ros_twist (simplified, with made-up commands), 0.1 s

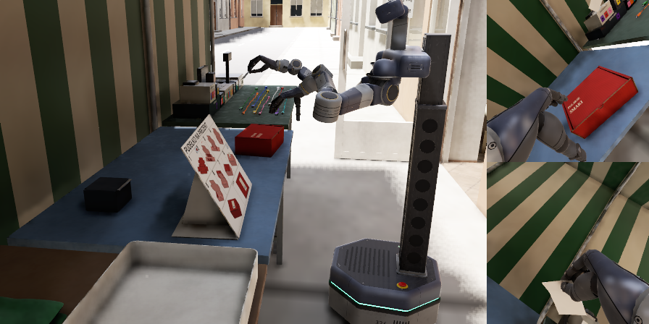R 738 -237 1122, 78 35 -52, 48 20 86, 0, tips 15 40 124, 20 51 125, 4 52 125, -12 52 122, -27 49 109. L 474 136 983, 22 2 -97, -96 15 -22, 96, tips 15 12 123, 21 -104 125, 4 -106 125, -12 -107 122, -28 -103 103. Base. Camera 87 2020 1398, 28 -91 -31, -96 -29 -1

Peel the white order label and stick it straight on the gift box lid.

right_twist: {linear: {x: -0.109, y: 0.178, z: -0.099}, angular: {x: 0.02, y: -0.04, z: 0.41}}
right_gripper: {position: 0.000}
right_thumb: {thumb_x: 0.000, thumb_y: 0.000, thumb_z: 0.000}
right_index: {index_x: 0.000, index_y: 0.000, index_z: 0.000}
right_middle: {middle_x: 0.000, middle_y: 0.000, middle_z: 0.000}
right_ring: {ring_x: 0.000, ring_y: 0.000, ring_z: 0.000}
right_little: {little_x: 0.000, little_y: 0.000, little_z: 0.000}
left_twist: {linear: {x: 0.151, y: -0.008, z: -0.031}, angular: {x: 0.11, y: -0.42, z: -0.37}}
left_gripper: {position: 0.096}
left_thumb: {thumb_x: 0.000, thumb_y: 0.000, thumb_z: 0.000}
left_index: {index_x: 0.000, index_y: 0.000, index_z: 0.000}
left_middle: {middle_x: 0.000, middle_y: 0.000, middle_z: 0.000}
left_ring: {ring_x: 0.000, ring_y: 0.000, ring_z: 0.000}
left_little: {little_x: 0.000, little_y: 0.000, little_z: 0.000}
cmd_vel: {linear: {x: 0.000, y: 0.000}, angular: {z: 0.00}}
